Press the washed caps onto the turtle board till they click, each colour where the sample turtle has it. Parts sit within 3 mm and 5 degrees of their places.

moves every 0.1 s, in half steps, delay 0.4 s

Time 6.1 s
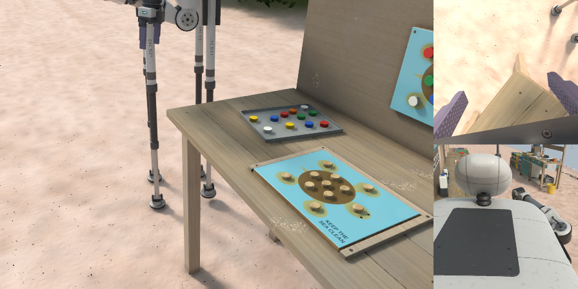C529 R437584575490599495525508596110e384543643

hold
B501499500
B503496500
B506492500
B509488500
B513484500
B516480500
B519476500
B521472500
B524469500
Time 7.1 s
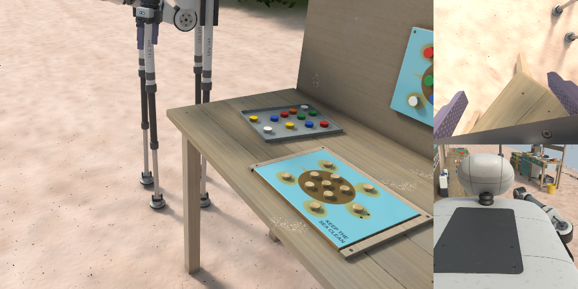C529 R435584571490599495525508596110e380543638

B526466500
B528464500
B530461500
B532459500
B534457500
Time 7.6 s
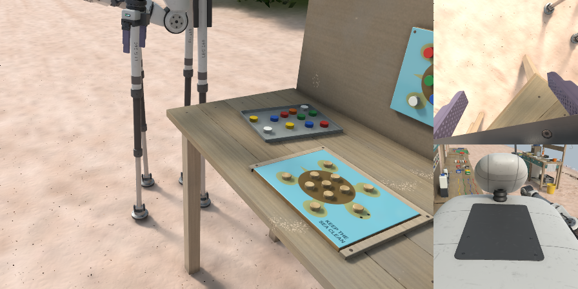C529 R425584559490599495525508596110e371543627

B535456500
B535455500
B536454500
B536453500
B536453500
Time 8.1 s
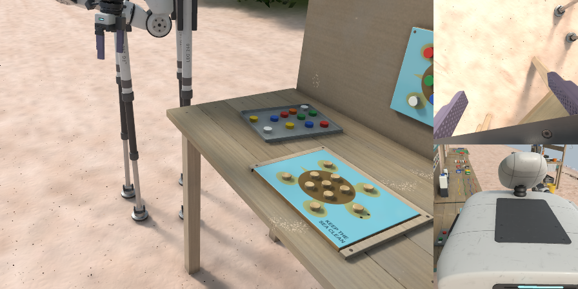C529 R410584538490599495525508596110e356543607

B536454500
B536454500
B535455500
B533457500
B532459500
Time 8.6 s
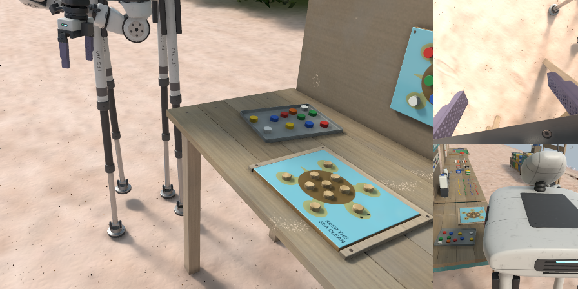C529 R389584512490599495525508596110e334543578

B530461500
B529463500
B527466500
B524469500
B521473500
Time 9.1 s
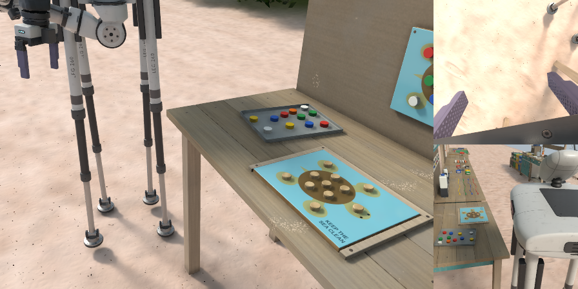C529 R372584489490599495525508596110e316543555

B519476500
B516480500
B513483500
B510487500
B507491500
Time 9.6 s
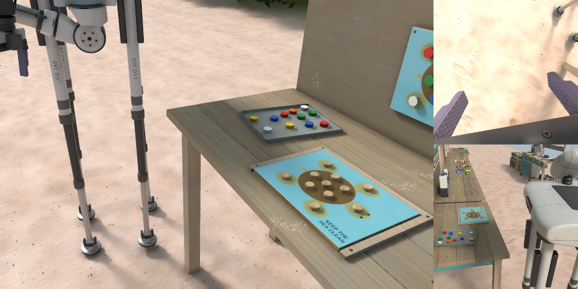C529 R359584473490599495525508596110e305543540

hold
B502498503
B505495510
B512490520
B519485530
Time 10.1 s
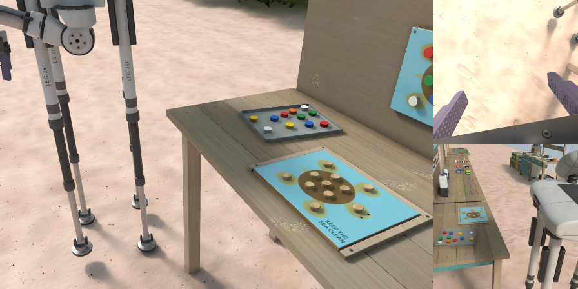C529 R354584466490599495525508596110e300543534

B526480539
B531476548
B536472556
B540469563
B544466569
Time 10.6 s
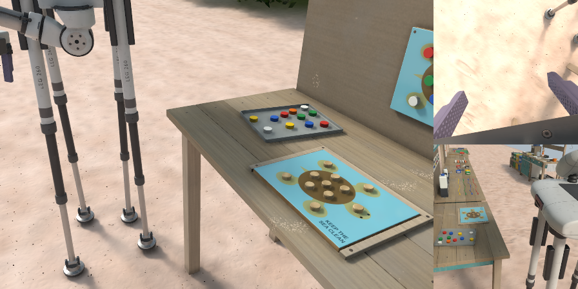C529 R361584459491599494519508598110e304543521

B548464575
B551463579
B553462581
B553461582
B553461582
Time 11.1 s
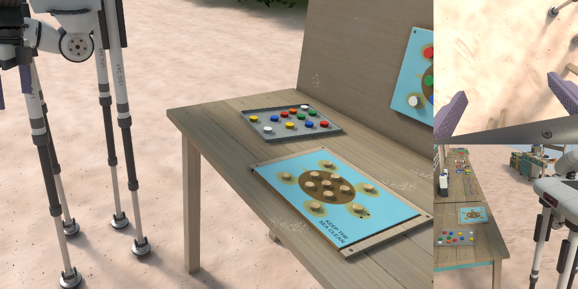C529 R388584438492599492497508600110e320543484

B552462581
B551463578
B548465575
B545467570
B541469564
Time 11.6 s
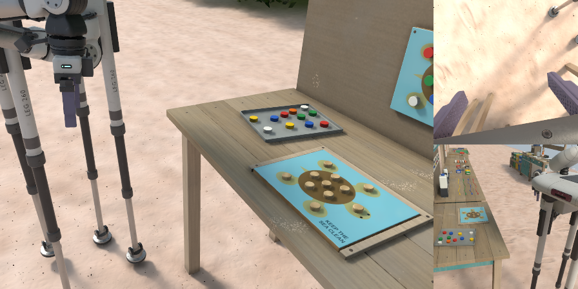C529 R426584422495599490471508595110e345543452

B536472557
B531476549
B525480540
B519485531
B513489521
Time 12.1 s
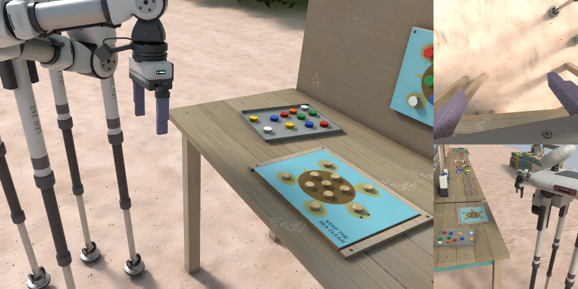C529 R470584417497599489445508583110e386543421

B506494511
hold
hold
hold
hold
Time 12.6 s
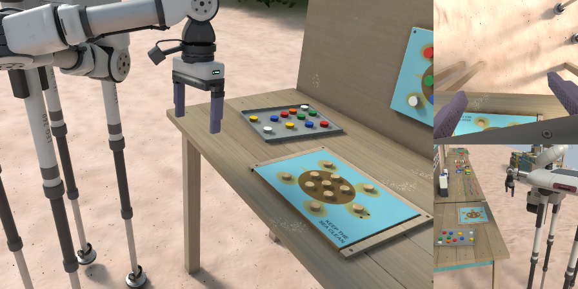C529 R488584418499599489436508577110e401543414

hold
hold
R501500504500498500460
R511500518500492502460
R520502536497484504460
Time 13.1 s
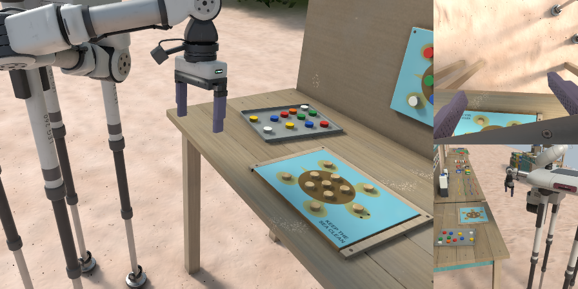C529 R489584418499599489436508576110e402543414

R530504556495476503500
R538506570495468505460
R541508573495464505460
R540510571495462505463
R537510564495462505500e564498498
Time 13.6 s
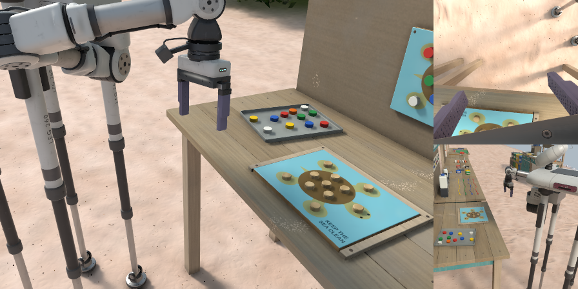C529 R491584423498599488430507571101e407542413

R533510561493462505500e563498500
R534512559493462505500
R532512557493462503500
R530512555493462503500
R531510553491464502500
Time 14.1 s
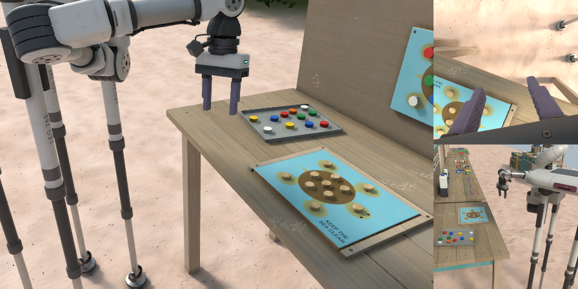C529 R501586441498598482411506544043e424539413

R531510553492464500500
R531512553492462500500
R529512550492462500500
R532512549492462500500e553506512
R532512549494462499500
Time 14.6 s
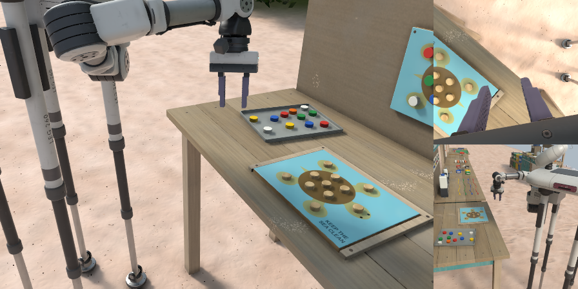C529 R510589455502597475401505512042e439537416

R530514548494464499500
R529514550492464499500
R529512550490462498500
R530512548493462497500
R530514548493462497500
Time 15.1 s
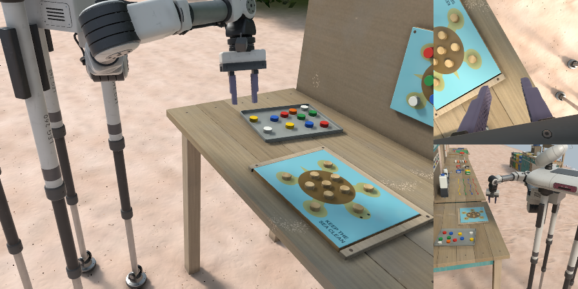C529 R518593468512595471403505477042e452538419

R530514548493462497500
R531514551493462497500e546528513
R531516551495464495500e550548507
R531516551495464495500e545540510
R529516550493462495500
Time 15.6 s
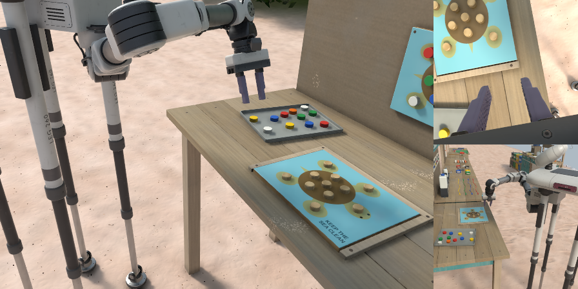C529 R525596480522593469414504449042e461538424

R529516552493462493500
R531516553495462493500
R531518553497462493500
R530518555497462493500
R530520555496464491500
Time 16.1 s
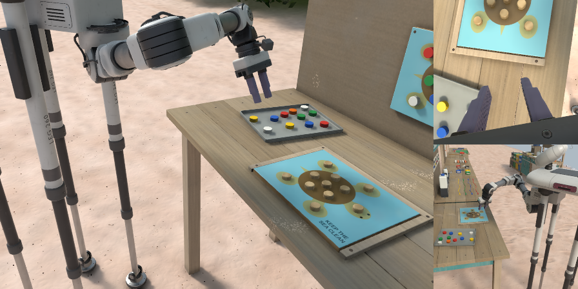C529 R533600493535590473436502423042e473545428

R532520557496462491500
R532522557498462491500
R532522559500462492500
R531524561500462492500
R533526563500462492500
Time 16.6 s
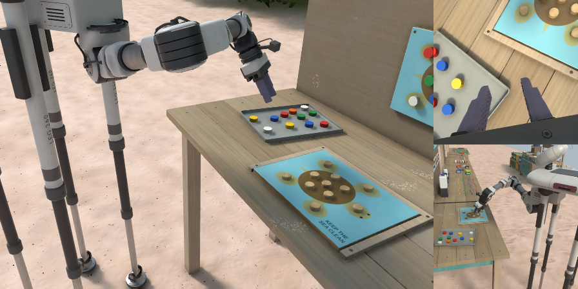C529 R542605508549586485468502405042e482549434

R533530565500462492500
R534534569500464492500
R535540572500464492500
R535548572501466492500
R534552567501470492500
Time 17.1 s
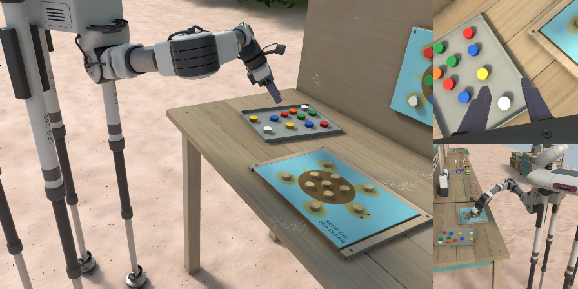C529 R550611522557582500499501400042e487554437

R525548549503482494500
R515540529502492498500
R506524511
R501508504500500500500
hold
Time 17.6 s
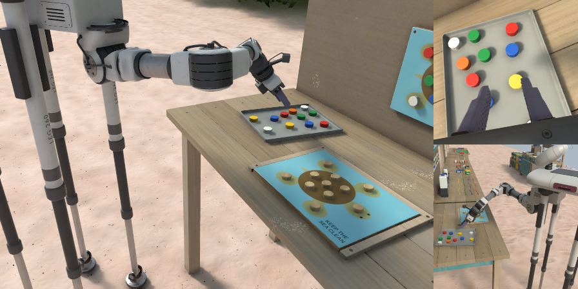C529 R560623541560578519531500405042e497565446

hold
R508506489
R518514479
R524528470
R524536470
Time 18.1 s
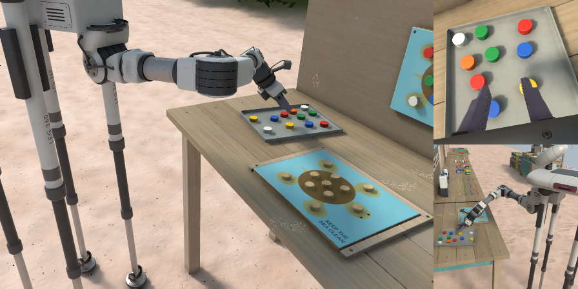C529 R561627544560578521533500406042e498567448

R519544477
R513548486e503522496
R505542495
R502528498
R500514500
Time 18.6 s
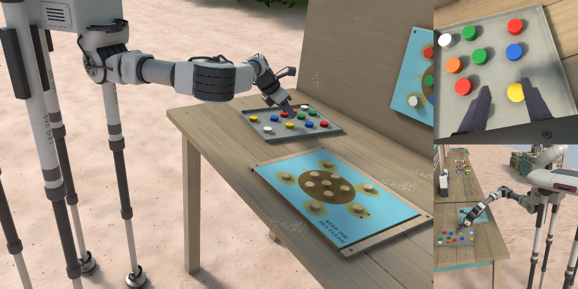C529 R565632539560578521533500405042e497571445

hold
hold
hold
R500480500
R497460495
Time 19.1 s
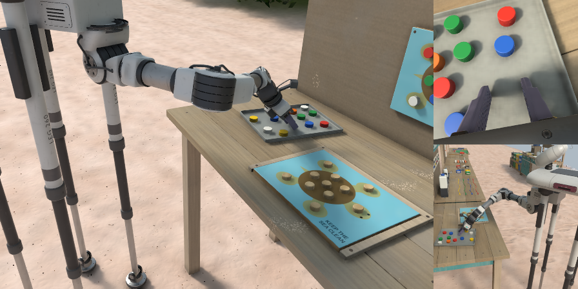C529 R567641537560578521533500406042e497575445

R484446477
R468448455500500500494
R455468437e448470439
R450494432e444482441
R459514446
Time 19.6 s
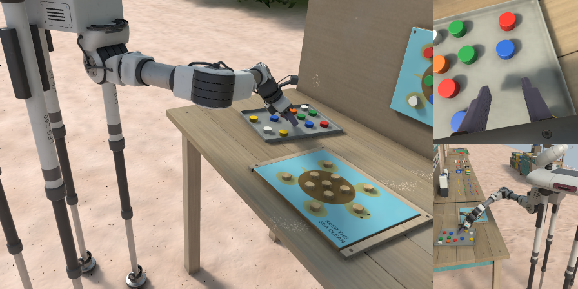C529 R566634535560578521533500405042e495571442

R474520465
R489514484
hold
hold
hold
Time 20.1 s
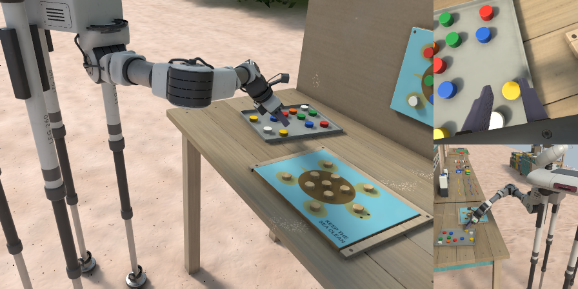C529 R555632522560577521533500405036e484568431

R509506504
R519514508
R521528510
R517534507
R509530504
R504522503
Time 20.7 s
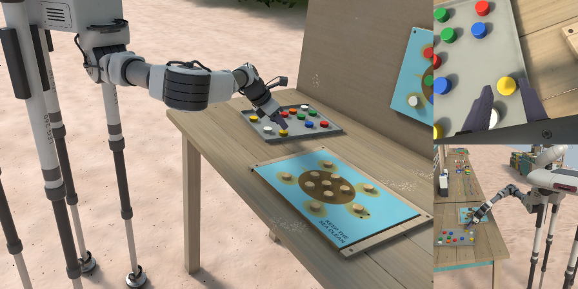C529 R555634521560578521533500405036e483569429

R500514500
hold
hold
hold
R500498500500500500464
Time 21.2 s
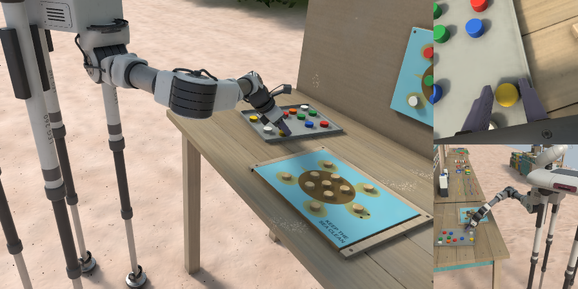C529 R559641522559578521533500405036e486574432

hold
hold
hold
hold
hold
R500498500
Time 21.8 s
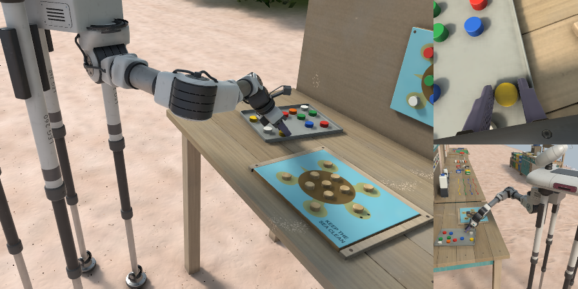C529 R559641522560578521533500405029e486574432

R500480500
R501458496e496466499
R504436476500506500500e484452487
R511426453500510500500e471448478
R517436422500514500500e457452470
R521456400500518500500
R525472389500520500500
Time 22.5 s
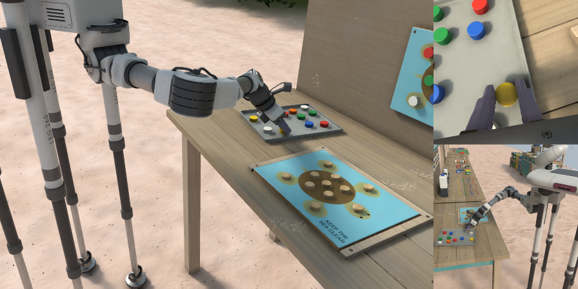C529 R559637522560578521533500405029e485571431

R525484387500520500500
R526492385500522500500
R526498383500524500500e456494473
R524502382498522500500
R524506382498522500500
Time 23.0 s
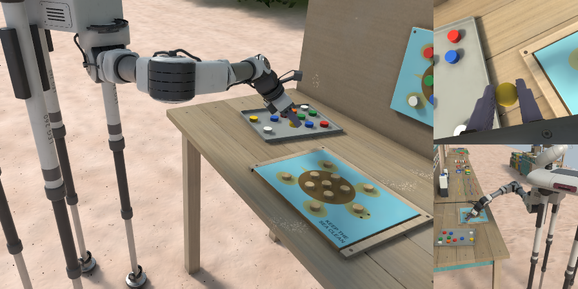C529 R563623499562578512518501402029e471561421

R524512384500522500500
R523516386500520500500
R522520394500516500500
R520524404500512500500e483514491
R515528430498508500500e489510494
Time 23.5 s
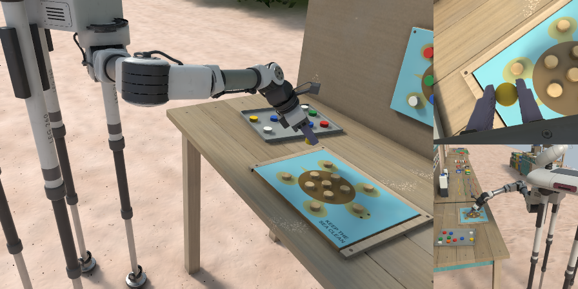C529 R569623472563578500500500400029e463561416

R508526455
R504516480
hold
hold
R500500500
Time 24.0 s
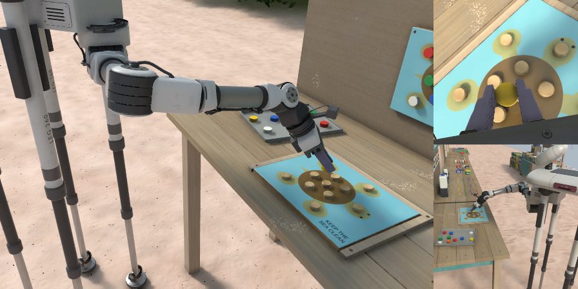C529 R574628446562578492487500401029e457565413

R500502500
R500508502
R499516504
R499520504
R500520502
R500516500
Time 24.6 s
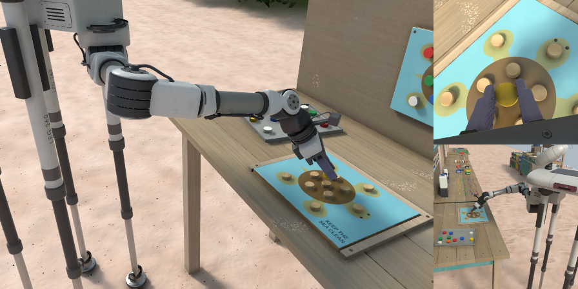C529 R574630443563578491487500401029e457566413

R500514500
R500514500
R500516500
R500522500
R502528498
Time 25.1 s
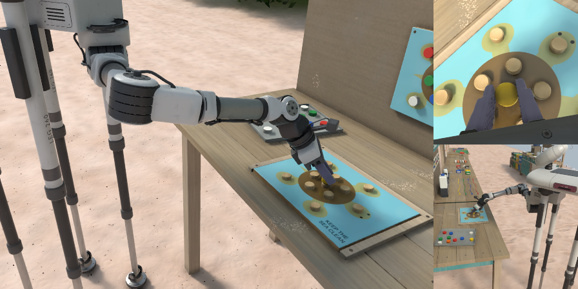C529 R574635444563578491487500401029e458569413

R502524498
R504528499
R504530499502500502500
hold
hold
